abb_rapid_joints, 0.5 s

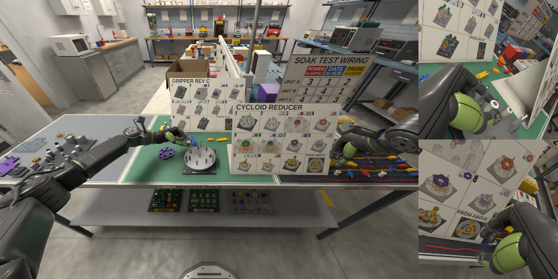R joints 109 91 -100 120 65 -75 53, 422 -440 1030, -1 -1 -100, 93 -37 -1, 19, tips 15 30 124, 23 63 125, 6 63 125, -10 41 66, -22 39 60. L joints 61 41 -68 70 143 -49 -5, 562 94 985, -36 -87 -33, -92 38 0, 4, tips 15 -33 124, 16 -58 126, 7 -46 63, -10 -43 56, -22 -42 50. Torso joints 424. Base. Head 0 41. Camera 107 -1 1400, 75 0 -66, 0 -100 0
T_ROB_R: MoveAbsJ [109.2,90.6,-99.9,119.5,65.2,-75.5,52.8], vmax, fine, tool0;
T_ROB_R: g_MoveTo 18.5;
T_ROB_R: Set_thumb [15.2,29.7,124.5];
T_ROB_R: Set_index [23.4,63.4,125.3];
T_ROB_R: Set_middle [6.4,63.2,125.2];
T_ROB_R: Set_ring [-9.6,40.5,65.7];
T_ROB_R: Set_little [-21.7,39.0,59.5];
T_ROB_L: MoveAbsJ [61.4,41.4,-67.6,69.7,143.5,-49.0,-5.5], vmax, fine, tool0;
T_ROB_L: g_MoveTo 4.1;
T_ROB_L: Set_thumb [15.5,-32.5,124.0];
T_ROB_L: Set_index [15.8,-57.7,125.5];
T_ROB_L: Set_middle [6.7,-45.5,62.6];
T_ROB_L: Set_ring [-10.5,-43.3,55.6];
T_ROB_L: Set_little [-22.0,-41.8,50.5];
Set_torso [423.7];
Set_base [0.0,0.0,0.0];
Set_head [0.1,41.3];

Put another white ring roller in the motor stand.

T_ROB_R: MoveAbsJ [109.2,90.7,-100.0,119.5,65.2,-75.4,52.8], vmax, fine, tool0;
T_ROB_R: g_MoveTo 18.4;
T_ROB_R: Set_thumb [15.4,29.1,124.8];
T_ROB_R: Set_index [23.4,63.6,125.9];
T_ROB_R: Set_middle [6.5,64.0,125.9];
T_ROB_R: Set_ring [-9.7,40.6,65.2];
T_ROB_R: Set_little [-21.3,39.1,58.9];
T_ROB_L: MoveAbsJ [57.2,39.1,-62.4,67.0,140.3,-51.1,-6.3], vmax, fine, tool0;
T_ROB_L: g_MoveTo 0.0;
T_ROB_L: Set_thumb [16.8,-41.4,121.4];
T_ROB_L: Set_index [16.8,-48.9,122.5];
T_ROB_L: Set_middle [6.7,-45.5,62.4];
T_ROB_L: Set_ring [-10.7,-43.6,55.4];
T_ROB_L: Set_little [-21.6,-41.8,50.4];
Set_base [0.2,-0.2,0.0];
Set_head [0.2,41.3];
